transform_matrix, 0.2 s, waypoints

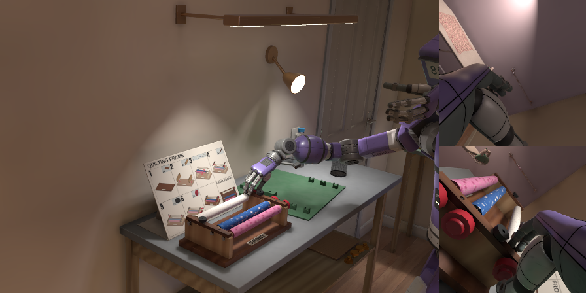R 631 -254 101, 41 4 -91, 61 73 31, 55, tips 15 11 124, 24 81 125, 6 83 125, -10 41 65. L 407 301 590, 96 -27 0, -26 -93 28, 96, tips 15 12 123, 21 -106 124, 4 -106 125, -13 -107 122. Base. Camera 917 1402 805, -9 -95 -30, -100 8 4
right matrix: -0.681 0.605 0.412 0.631 0.677 0.735 0.041 -0.254 -0.278 0.307 -0.910 0.101; gripper: 0.055; thumb: 0.015 0.011 0.124; index: 0.024 0.081 0.125; middle: 0.006 0.083 0.125; ring: -0.010 0.041 0.065
left matrix: 0.078 -0.257 0.963 0.407 0.264 -0.926 -0.268 0.301 0.961 0.276 -0.004 0.590; gripper: 0.096; thumb: 0.015 0.012 0.123; index: 0.021 -0.106 0.124; middle: 0.004 -0.106 0.125; ring: -0.013 -0.107 0.122
base: 0.000 0.000 0.000

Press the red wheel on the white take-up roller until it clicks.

right matrix: -0.681 0.605 0.411 0.630 0.677 0.735 0.040 -0.254 -0.278 0.306 -0.911 0.101; gripper: 0.057; thumb: 0.015 0.012 0.124; index: 0.024 0.084 0.125; middle: 0.007 0.083 0.126; ring: -0.010 0.040 0.066
left matrix: 0.079 -0.257 0.963 0.407 0.264 -0.926 -0.268 0.301 0.961 0.276 -0.005 0.590
